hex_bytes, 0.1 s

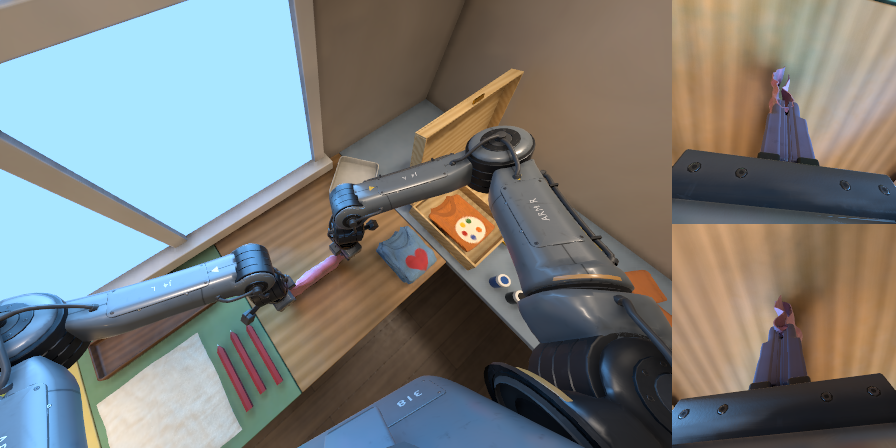R 23 711 213, -3 100 4, 61 4 -79, 2. L -156 710 77, -3 100 3, -61 -4 79, 2. Base. Head -25 67. Camera 844, 0 92 40, 100 0 0

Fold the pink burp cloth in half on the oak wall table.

8028578358377FA800FFF8017A882D7C98067FFFFF800800800800800
